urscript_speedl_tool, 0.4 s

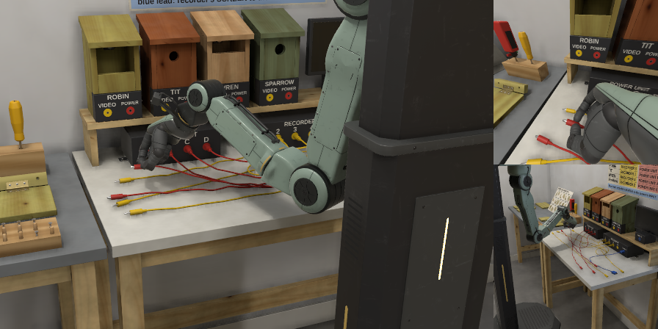R -247 573 1439, -45 85 -26, -34 11 94, 0, tips 22 42 129, 25 66 131, 8 54 76, -14 52 68. Base. Camera 630, 1 36 93, 100 -1 0

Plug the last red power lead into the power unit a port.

speedl(in_tool([0.000, 0.000, 0.000, 0.00, 0.00, 0.00]), a=5)
rq_move(254)
set_thumb([0.000, 0.000, 0.000])
set_index([0.000, 0.000, 0.000])
set_middle([0.000, 0.000, 0.000])
set_ring([0.000, 0.000, 0.000])
set_base([0.045, 0.000, 0.000])
